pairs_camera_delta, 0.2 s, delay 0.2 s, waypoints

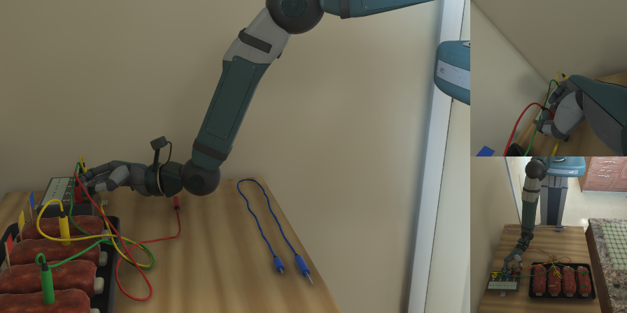R -300 57 1018, -88 29 -38, -45 -23 86, 10, tips 17 29 106, 17 66 108, 6 43 75. Base. Camera 444, 0 -95 -32

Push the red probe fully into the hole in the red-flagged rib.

position x=+24 y=-12 z=+6 rotation rx=+6.5 ry=+1.1 rz=-4.4 grip=+1 thumb thumb_x=+0 thumb_y=+0 thumb_z=+0 index index_x=+0 index_y=-1 index_z=+0 middle middle_x=+0 middle_y=+0 middle_z=-1 | base forward=+0 left=+0 turn_left=+0.0
